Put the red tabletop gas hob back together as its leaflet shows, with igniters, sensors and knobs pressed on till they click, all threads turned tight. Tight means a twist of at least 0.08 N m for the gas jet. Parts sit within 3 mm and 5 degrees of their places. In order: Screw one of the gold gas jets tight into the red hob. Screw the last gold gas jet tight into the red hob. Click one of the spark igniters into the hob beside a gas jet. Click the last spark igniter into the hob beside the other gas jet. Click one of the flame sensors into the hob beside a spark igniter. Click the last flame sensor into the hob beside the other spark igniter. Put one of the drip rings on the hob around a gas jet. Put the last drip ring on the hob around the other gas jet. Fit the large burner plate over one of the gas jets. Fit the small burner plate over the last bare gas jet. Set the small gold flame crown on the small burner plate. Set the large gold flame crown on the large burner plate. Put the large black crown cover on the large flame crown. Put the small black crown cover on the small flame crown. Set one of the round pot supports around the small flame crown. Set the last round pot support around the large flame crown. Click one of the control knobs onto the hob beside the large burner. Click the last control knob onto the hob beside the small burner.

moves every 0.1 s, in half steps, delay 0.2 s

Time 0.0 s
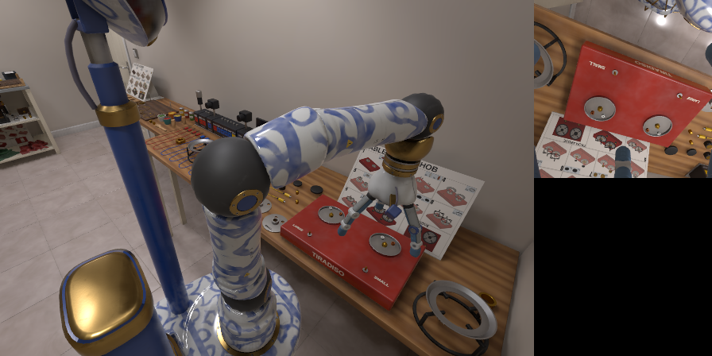C533 R562599353499600499439500579142t500418647i571541647m429541647e490542316

hold
R500498500t500506500i495497500m505497500
R500496500t500512500i490494500m510494500
R500494500t500511500i490494500m510494500
Rt500509499i491495499m509495499
Rt500506500i491495500m509495500
Rt500505500i490495500m510495500
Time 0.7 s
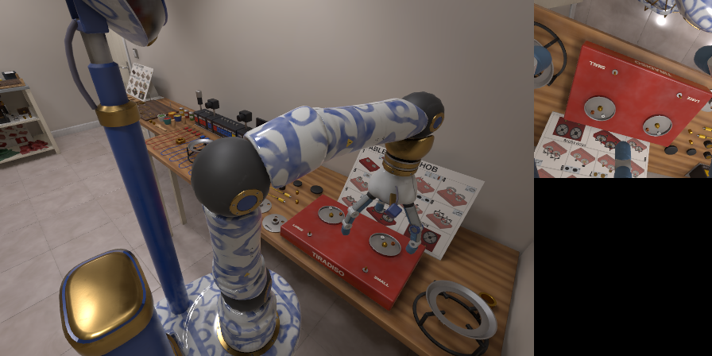C533 R562598353499600499439500579126t500429647i562535647m438535647e490541316

Rt500506500i490494500m510494500
Rt500507500i490494500m510494500
R500500502t500508500i490494500m510494500
R506498515498498498500t500508500i490494500m510494500
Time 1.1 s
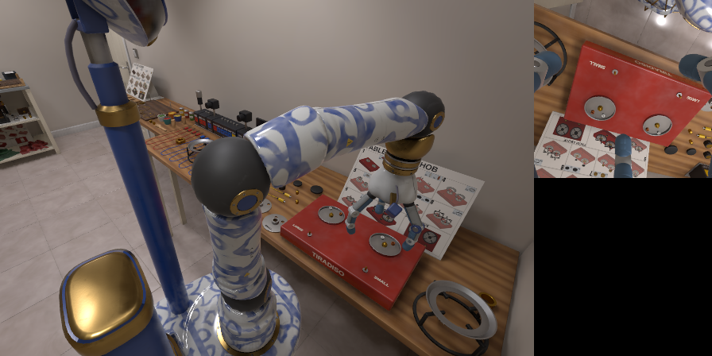C533 R562598353499600499439500579105t500436647i551529647m449529647e490541316

R513494539495496495500t500508500i490494500m510494500
R521492568492494489500t500508500i490494500m510494500
R526494597492492487500t500509500i489494500m511494500
R526500630492488485500t500510500i489494500m511494500
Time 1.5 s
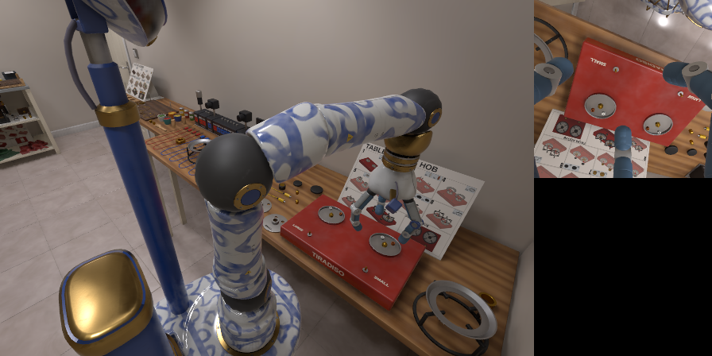C533 R563597355500600498438502579083t500445647i540523647m460523647e491541319

R524514658492484483500t500512500i489494500m511494500
R517534681492482485500t500512500i489494500m511494500
R504556701494478489500t500512500i495497500m505497500e536520632
R487580712499476492500t500513500i495497500m505497500e540534630
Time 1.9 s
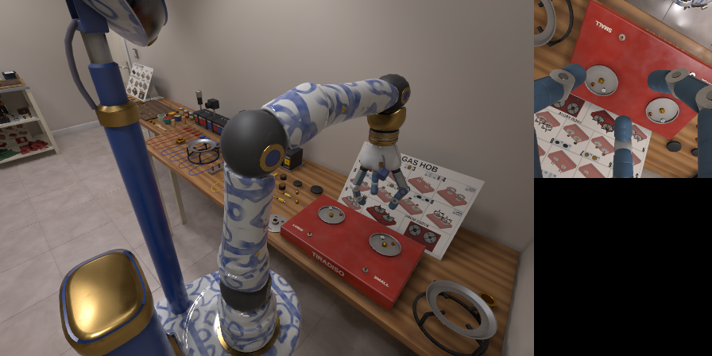C533 R569598381512599491433514573053t500458647i527515647m473515647e497540337

R467604713502474498500t500513500e538548626
R446622705505474503500t500502499i495497498m505497498e531560625
R431634687507478507500t500506497i489493495m511493495e530566613
R421638662510482513500t500502499i498499499m502499499e526570599
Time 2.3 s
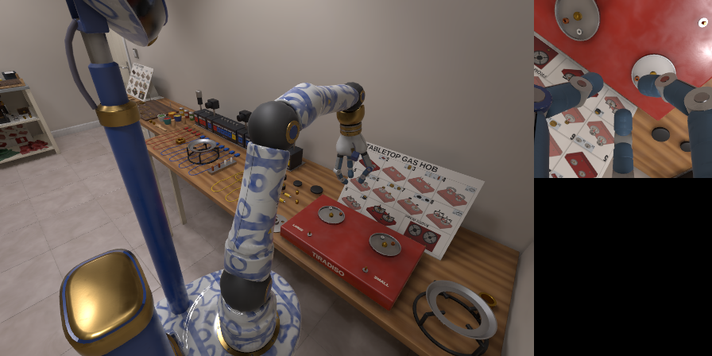C533 R567613424518598490423520560032t500474647i520511647m480511647e505547366

R416632637510486517500t500509498i494496497m506496497e522572586
R418618610510488517500t500512496i490494494m510494494e516566569
R427598585510492517500t500514494i485491491m515491491e513556553
R441576559508494515500t500495502i506504503m494504503e511544537
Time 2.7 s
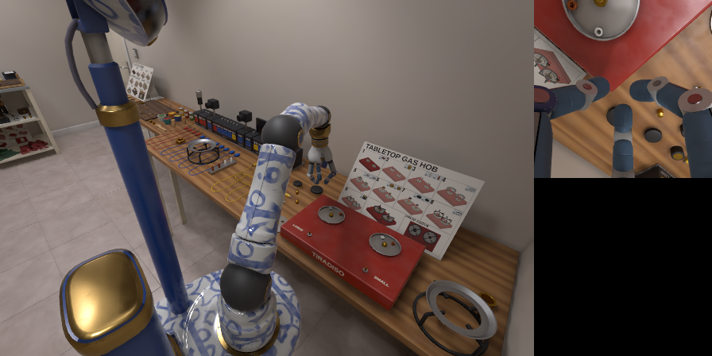C533 R551642459511599495414512550019t500479645i514508644m486508644e511562389

R459552538506498511500t500491505i512508506m488508506e507530523
R478524519e503514510
R493506505i506504503m494504503
hold
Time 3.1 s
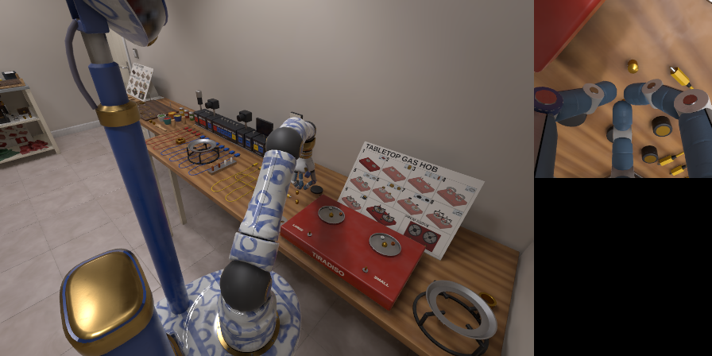C533 R538659472501600499411501546014t500482645i512507644m488507644e513573398

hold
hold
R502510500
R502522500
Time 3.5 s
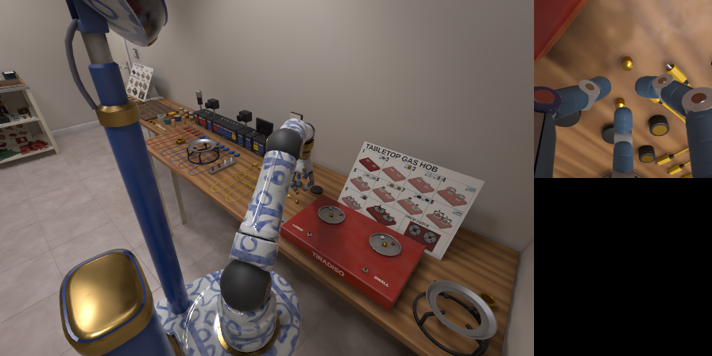C533 R537660473500600500412500547026t500479647i518511647m482511647e513573399

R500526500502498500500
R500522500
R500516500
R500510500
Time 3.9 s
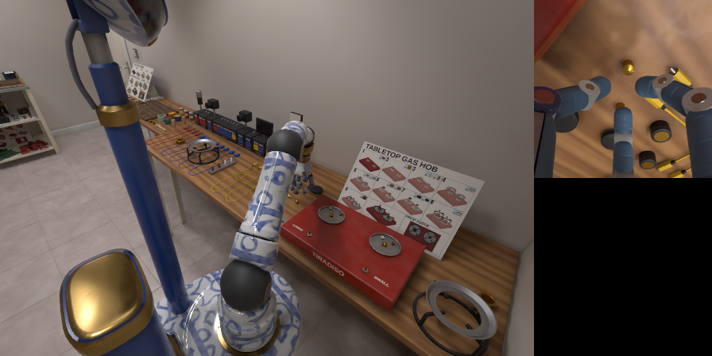C533 R537664473500600501411500546026t500479647i518511647m482511647e513574399

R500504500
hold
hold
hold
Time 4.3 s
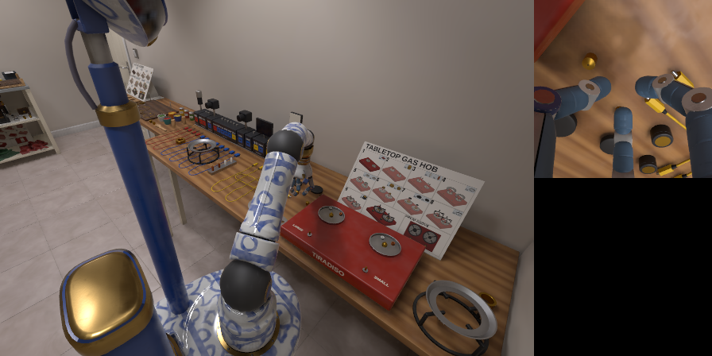C533 R537666473500600501411500546026t500479647i518511647m482511647e513575400

R508500499498484500500
R516500498494466501500
R524500497492448499500
R527498494492436497500
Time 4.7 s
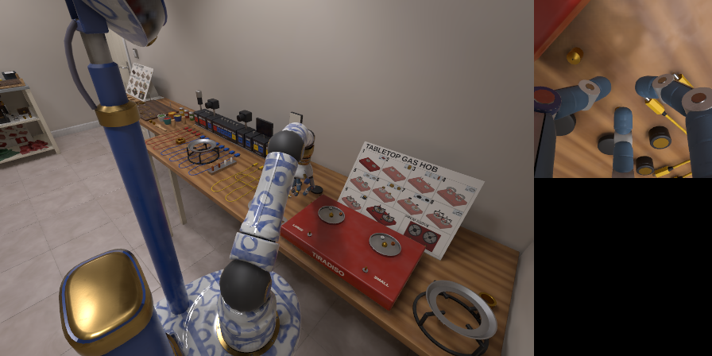C533 R538666473500600500408500539026t500479647i518511647m482511647e514575400

R529498494492430497500
R531498494492432497500
R527500494492444497500
R522498495495462497500
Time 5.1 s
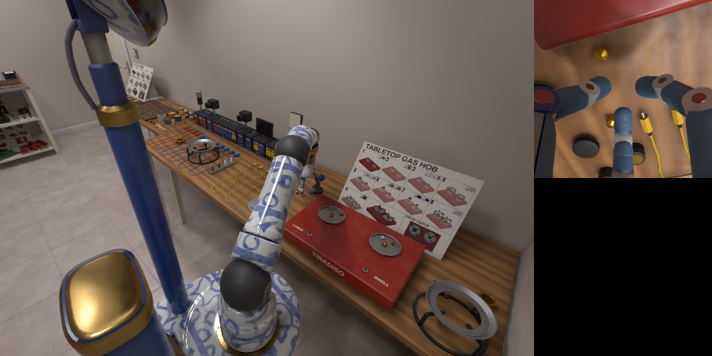C533 R543665472502600495400502500026t500479647i518511647m482511647e518579401

R514500496497480496500
hold
hold
hold
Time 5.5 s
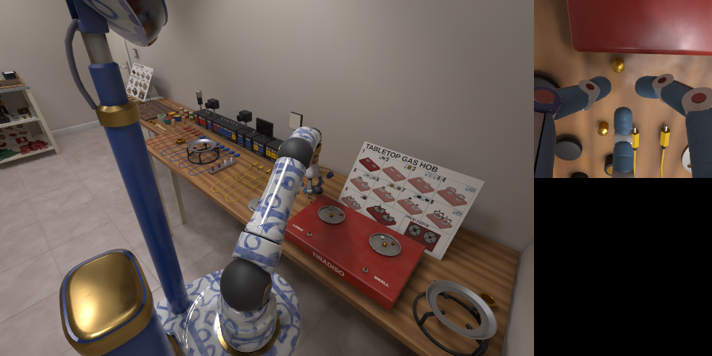C533 R548665471506599492405503469026t500479647i518511647m482511647e520581401

R508506501498500498500
R516516500495500497500
R514528498
R508536497
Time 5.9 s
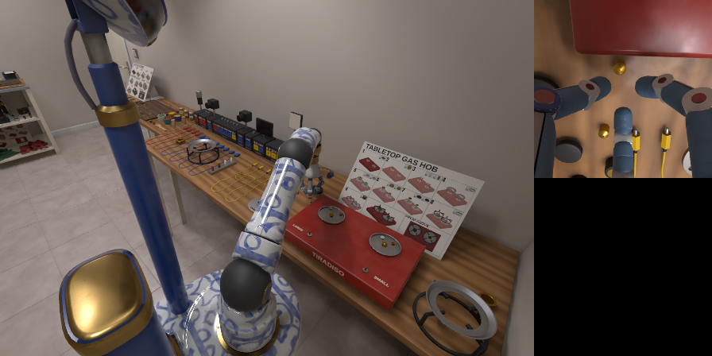C533 R549666471507599491405504469026t500479647i518511647m482511647e520581402

R505540495
R503540495
R501530496
R502520498
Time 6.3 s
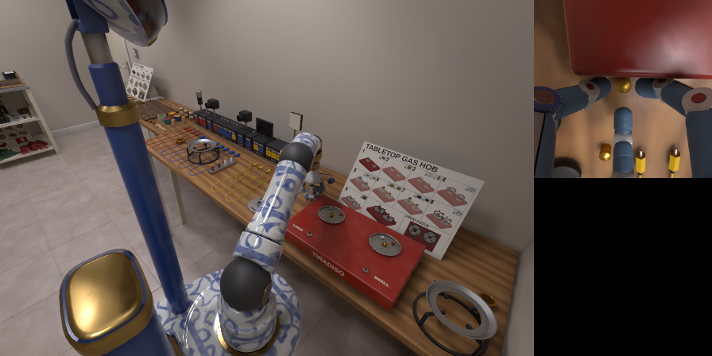C533 R551674470508599490405504469026t500479647i518511647m482511647e522585403

R504510497i502499500
hold
Ri503498500
hold
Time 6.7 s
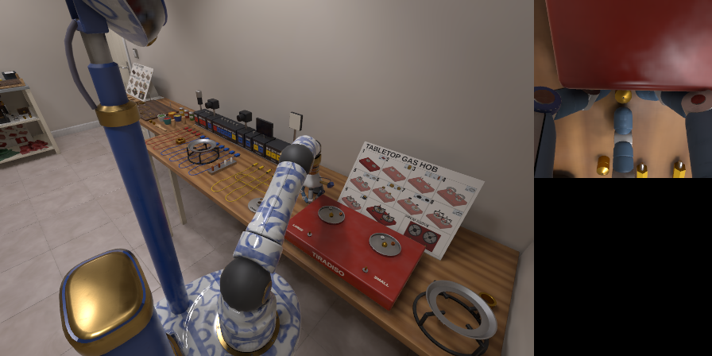C533 R551678470508599489405504470025t500479647i516512646m482511647e522587404

Rt500503500i500497500m502498500
Rt500505500i498496500m504497500
Rt500505500m504497500
Rt500505500i497496500m505498500
Rt500505500i497496500m505498500
Rt500505500m505497500
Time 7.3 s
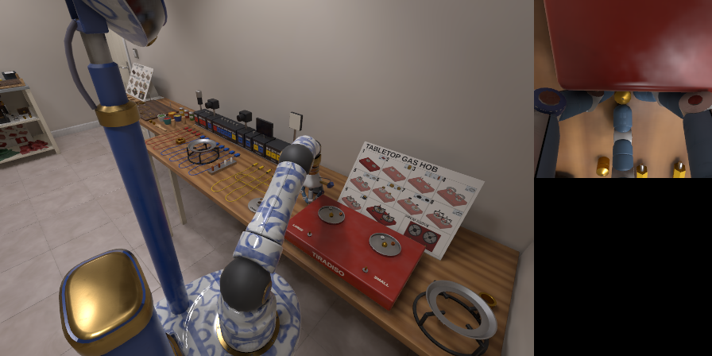C533 R551678470508599489405504470018t500483647i514510646m485508647e522587404

Rt500499500i502498500m505497500
Rt500504498i497495498m504497498
Rt500510495i490491494m511493493
Rt500517492i482487489m517490488
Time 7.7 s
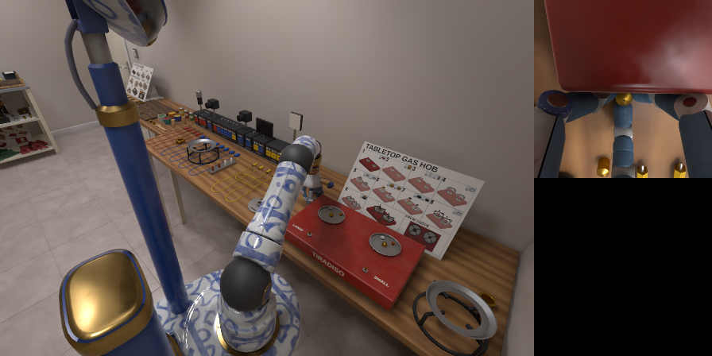C533 R551678470508599489405505470012t500486647i512510647m489507648e522587404

Rt500517491i481486487m519489487
Rm519490487
hold
hold
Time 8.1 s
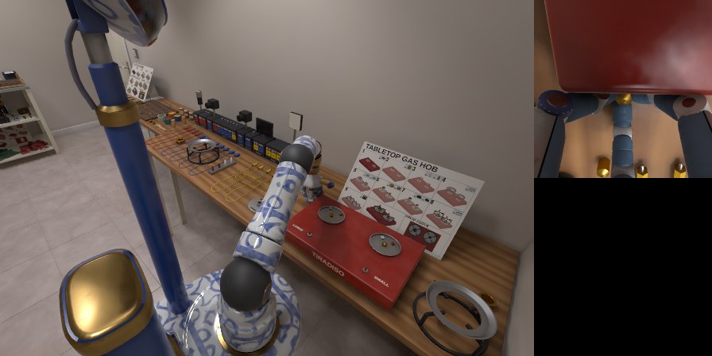C533 R551678470508599489405504470009t500488647i510509646m490505646e522587404

R500480500i483485487
R500458502
R501436496502498502500t500514493i485487490m516493490
R510426484502496502500t500511494i488489492m513495492
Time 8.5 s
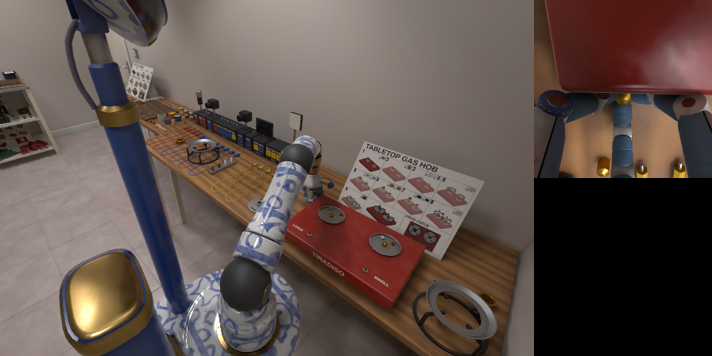C533 R551677470508599489405504470009t500488647i510509646m490505646e522586404

R529420460502492502500
R546426437503490504500
R559444417503490504500t500513493i487488491m514494492
R568462406503490504500t500514492i485487489m516493490e519442433
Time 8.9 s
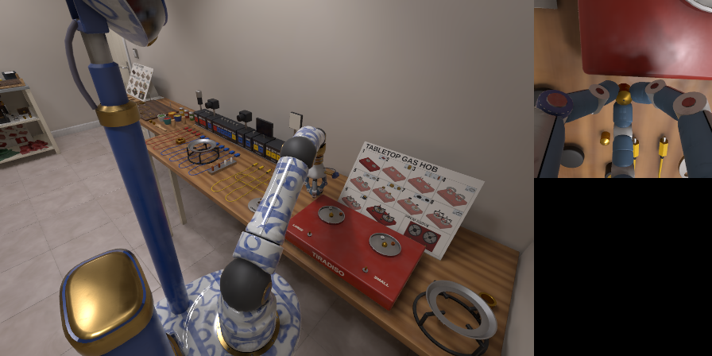C533 R554662466508599492406504467009t500487647i511509646m490505646e523577398

R573476401501490504500t500516492i483486488m517492489
R573486399501490504500t500516491i482485487m518491488
R575494399502490502500
R575496399502490502500t500514493i485487490m515493491
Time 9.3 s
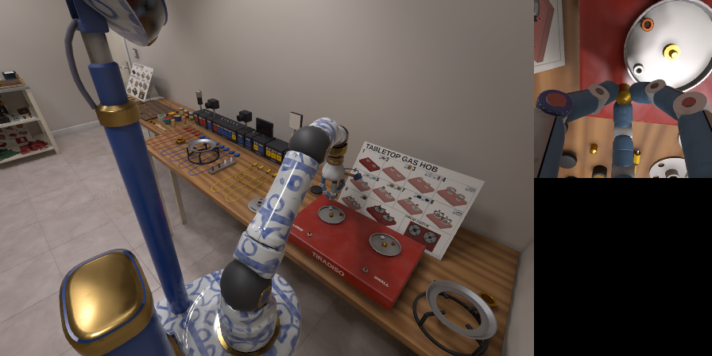C533 R567653448505600495408503460009t500488646i511509646m490505646e527565383

R575498397501490504500t500512494i488488491m512495493
R575502397501490504500i487488491m513494493
R573504399503490504500t500514492i485487489m515493491
R569504404502490502500t500512494i487488491m512495493
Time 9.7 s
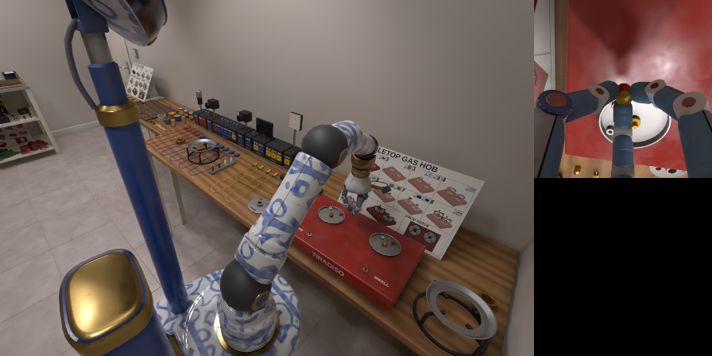C533 R583652427503600497412502453009t500487646i511509646m490505646e532559370

R563506413502492502500m513494493e535506449
R554508426501492504500m512495493e544512441
R541512446500492502500e543516446
R527512464e532514457
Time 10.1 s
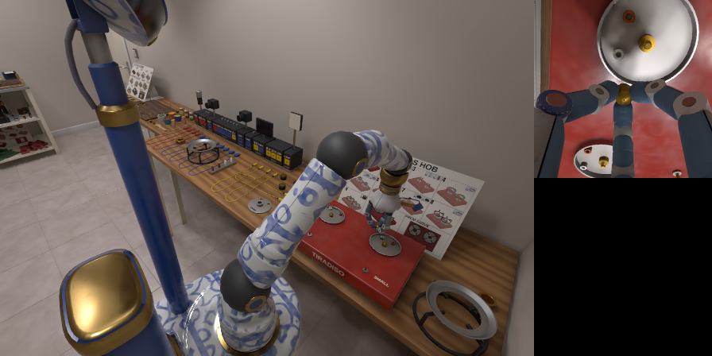C533 R597653407501600499415501447009t500487646i511509646m490506646e539559359

R513510480500498500500e520512473
R509506489e511506488
hold
hold
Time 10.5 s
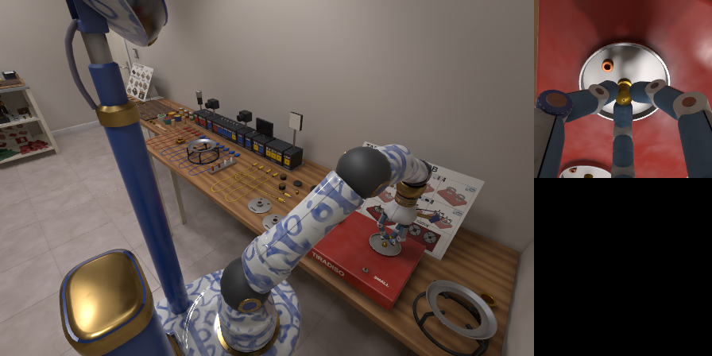C533 R604656398500600500417500444009t500487646i511509646m490506646e546562350

hold
hold
R485498508497500490500
R472498516492500483500
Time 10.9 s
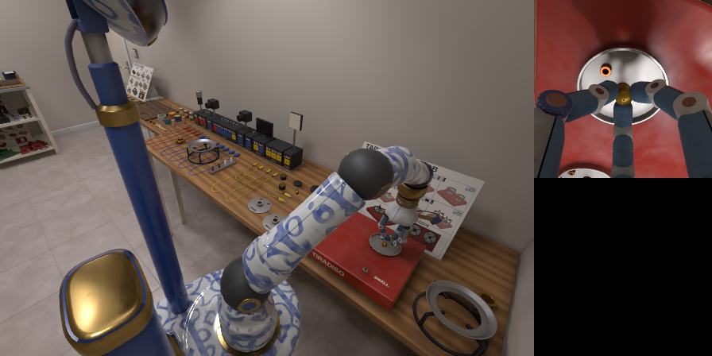C533 R604656398500600500417500444009t500487646i511509646m490506646e546562350

R476502513492500485500m513494493
R493512505t501512494m512495493
R502514500t501512494
R500512500t501512494
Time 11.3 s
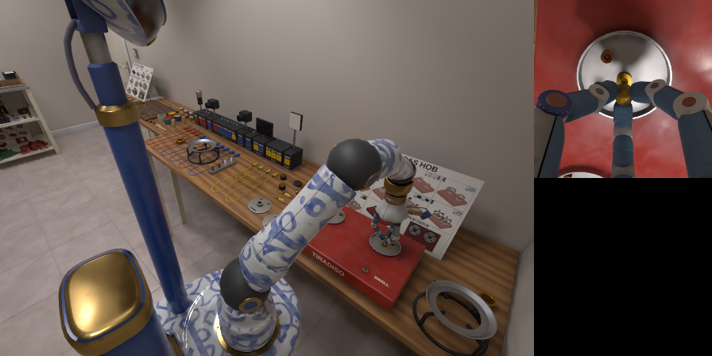C533 R601657400509599495418505443009t500487646i511509646m490506646e541559352

R498510500
R500508500
R500506500
R500504500
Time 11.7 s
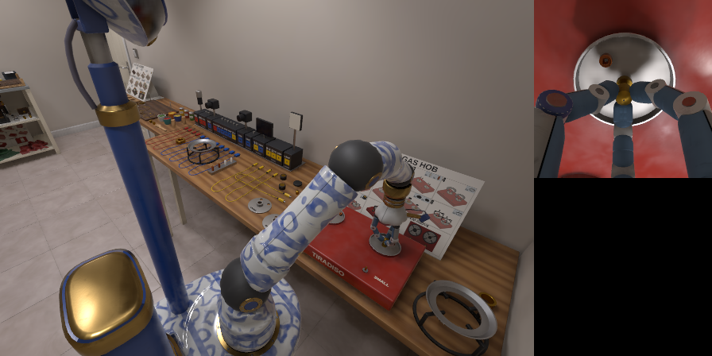C533 R601659400509599495418505444009t500487646i511509646m490506646e542559353

Rt501513493i486487490m513494493
Rt501512494i487488491m511495494
Rt501513493i485486489m513494492
Rt501515492i483485488m515493491
R500500500500508500500t501517491i481484486m517492489
R500500502500544500500t501517491m517492490
R502502502502584500500t501514492i484486488m514493492
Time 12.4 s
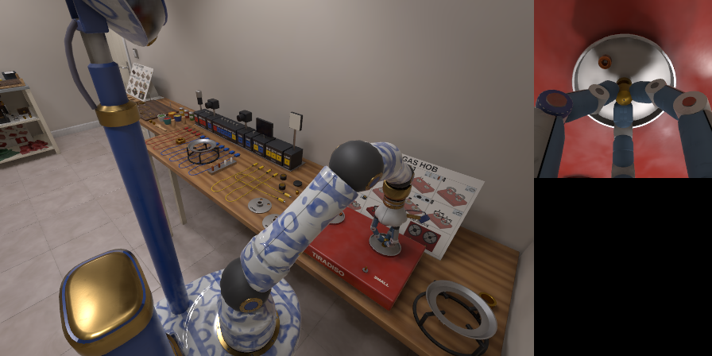C533 R601660400509600495418505444009t500488646i511509646m491506646e542560353

R502502502502604500500t501513493i486488490m511495494
R502500502502610500500t501514493i484487489m513493493
R504500501500610502500t501516491i482486487m515492491
R502500500500610502500t501517491i481485486m516492490
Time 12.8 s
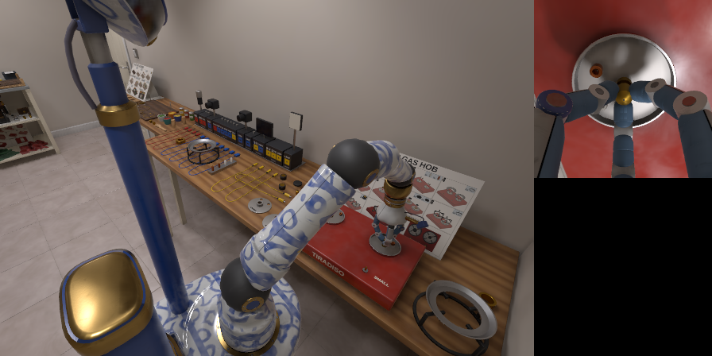C533 R601660400506600492401505490009t500487646i511508646m491506646e542561357

R502502500500610500500t501517491
R502500498502610500500t501517491i481486486
R502500498502610500500t501517491
R502502498500610502500t501517490
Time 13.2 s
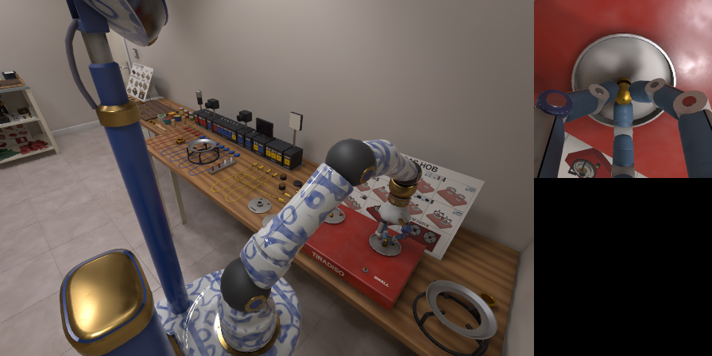C533 R602660400498600490424505564009t500487646i511508646m491505646e543563362

R500502498500608502500t501517491
R500500498502608500500t501517491i481486487
R497500496502608500500t502517491
R498500498502610500500t502517491
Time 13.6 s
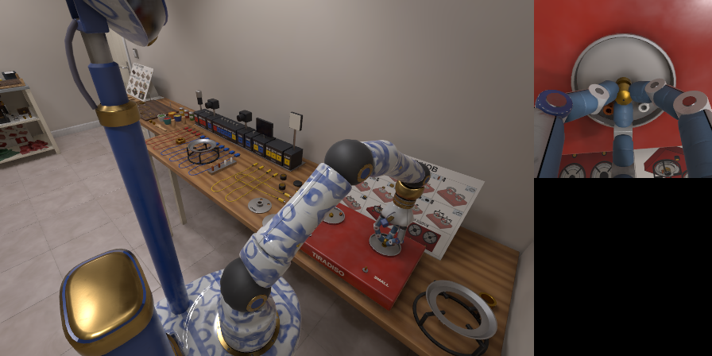C533 R602660400492599494493505600009t500487646i511508646m491505646e543565365

R498500498500610502500t502517491
R498500498500608502500t502517491
R496500499502608500500t502517491
R496500501502610500500t502517491m515492491e474488516
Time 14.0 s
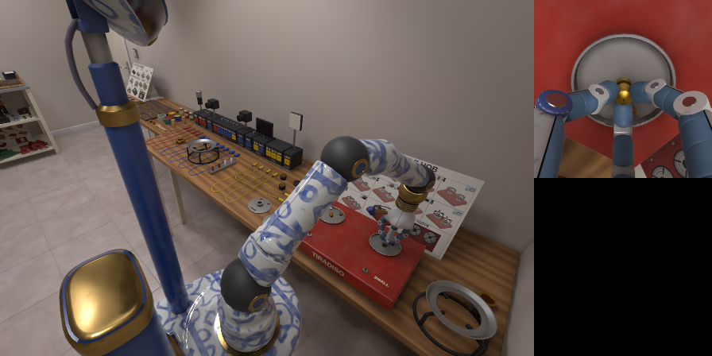C533 R602660399491600502567505575009t500487646i511508646m491506646e541563366

R496502501502610500500t502517491i481485486
R496500501502610500500t502516491
R496500503502608500500t502516491
R496502503500608502500t502516491
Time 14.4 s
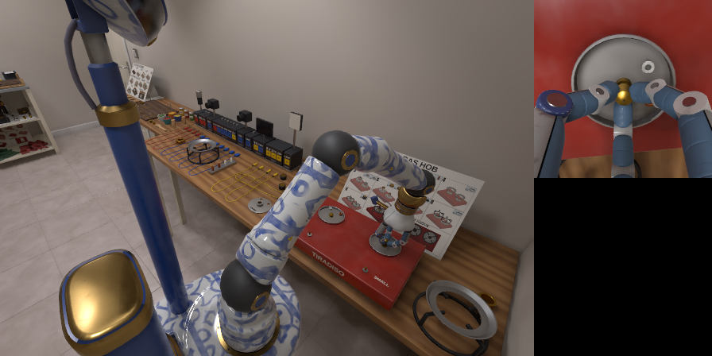C533 R601660399495600508600505505009t500488646i511509646m491506646e536561368

R496500503500608502500t502516491
R497502505500610500500t502516491
R497502505500610500500t502516491
R497502505502610500500t502516491
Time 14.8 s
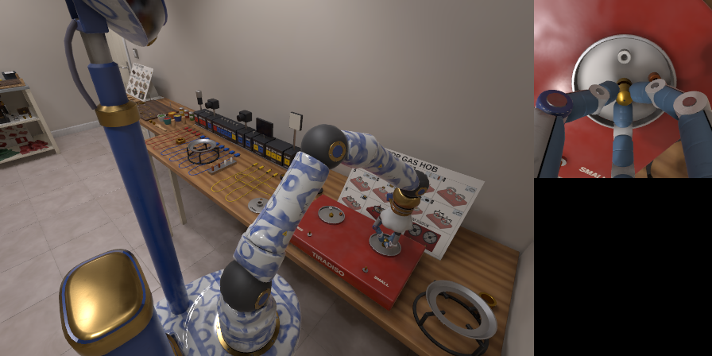C533 R601660399502600509573505432009t500488646i511509646m491506646e530560372

R497502505500608500500t502516491i481485486
R499500506500608500500t502516491
R499502506500610500500t502516491e475526552
R499502504500610500500t502516491
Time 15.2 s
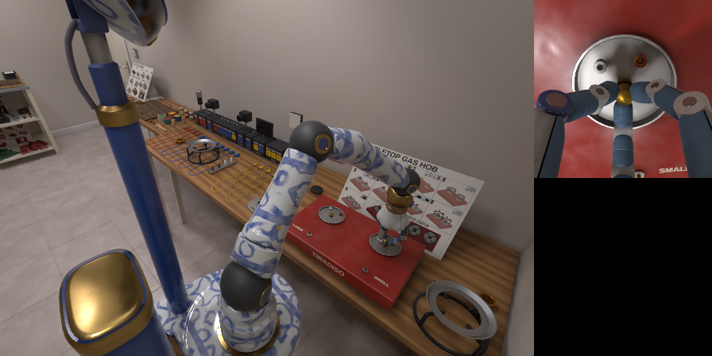C533 R601660399508600506512505401009t500488646i511509646m491506646e525561379

R501502504500608500500t502516491
R501502504500606500500t502516491m514492491
R501502504500592502500t502516491
R501502504500578502500t502516491
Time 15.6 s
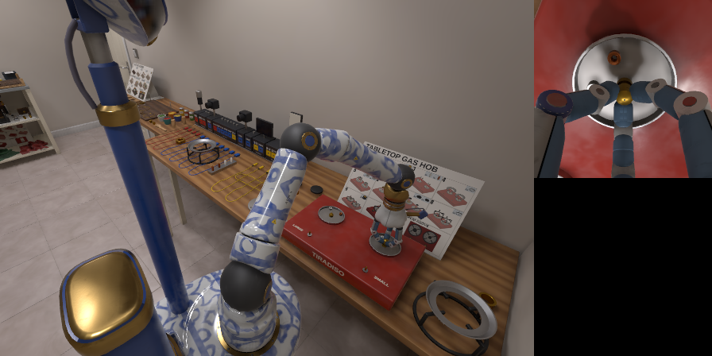C533 R601660400510600498430505428009t500488646i511509646m491506646e521566389

R500504500498568502500t502516491e491558552
R498502502498546500500t502516491e485562555
Rt502517491i480485485m514493492
Rt502517491i480486486
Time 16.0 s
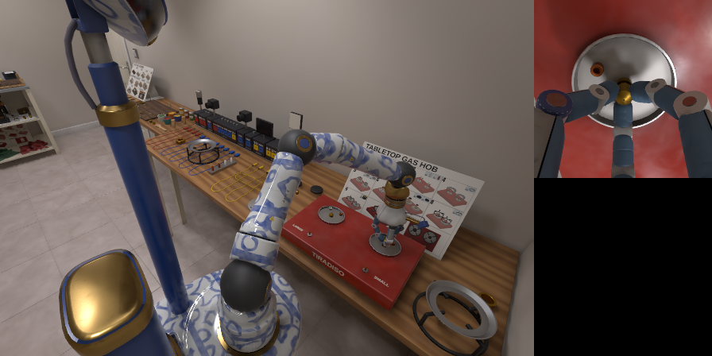C533 R601660400506600493402505481009t500487646i511508646m491505646e520575397

Rt502517491
Rt502515493i483488489m511494494
Rt501506497i492495496m505498498
Rt500499500i501500500m499500500
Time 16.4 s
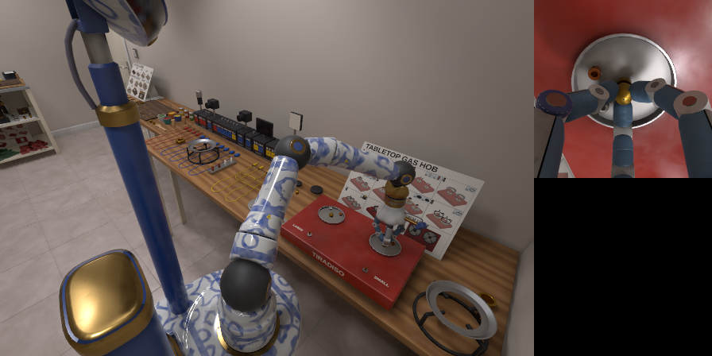C533 R601660400506599492401505489009t500487647i512508646m491505646e518579401

Rm499501500
Rt500499500i501501500m498501500
Rt500499500i501501500m498501500
Rt500496499i503502499m495503500
Rt500494499i505503499m493504500
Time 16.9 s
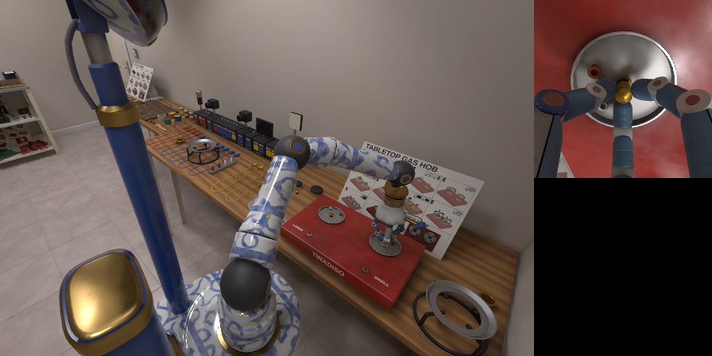C533 R601660400506599492401505489013t500485647i514509647m490506646e518579401

Ri505502500
Ri502500501m496503501
R500500500500498500500
R502498498502464500500
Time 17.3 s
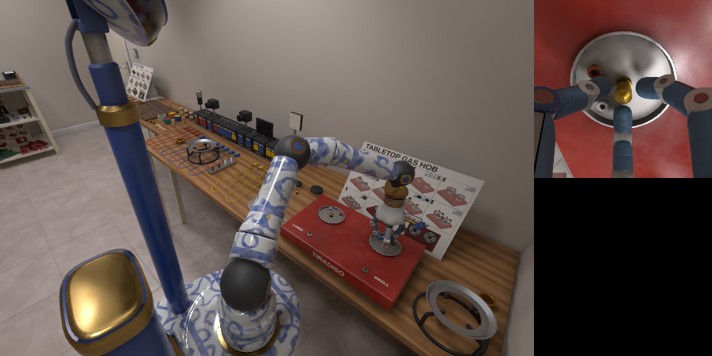C533 R601660400506599492401505489025t500479646i519511646m483509646e518579401

R501498496502422500500e499472480
R501498494500396500500
R501498496498390500500
R503498495500390502500
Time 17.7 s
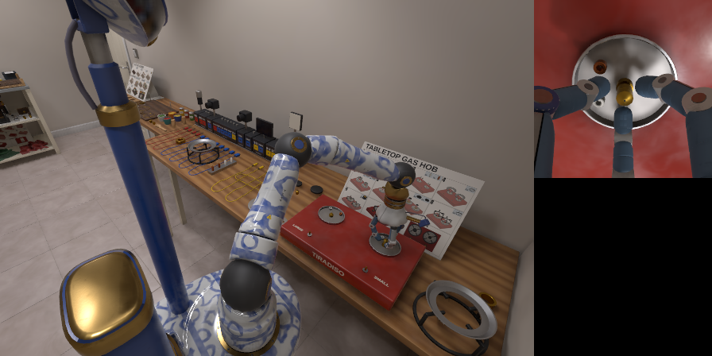C533 R601660400508600495411505454026t500478646i518510647m482510647e518576399

R501500496500390502500
R500498498500390500500
R500498500498390500500
R502498500498392500500
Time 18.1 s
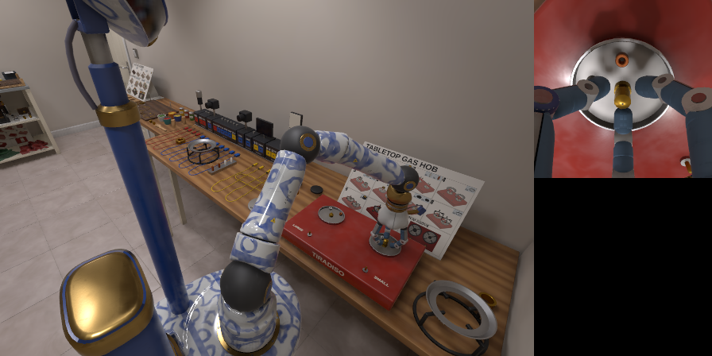C533 R602660399508600502471504404026t500478646i518510647m482511647e521568391

R502500500498392500500e522488471
R500498500498390500500
R500500498498390502500
R502500498498390502500
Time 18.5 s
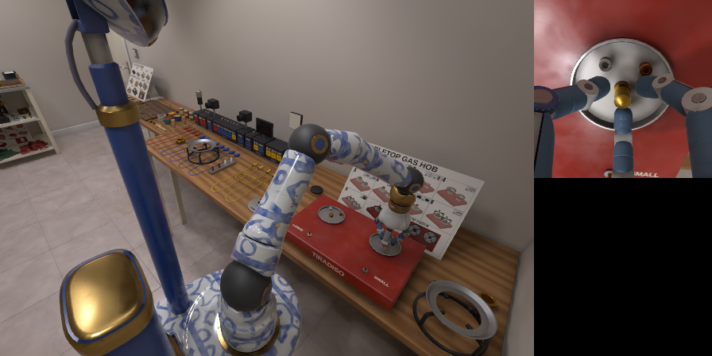C533 R602660399504600505548503413026t500478646i518510647m482511647e525564383

R502500500498390500500
R500500500498390498500
R500498500498390498500
R500498500498390500500
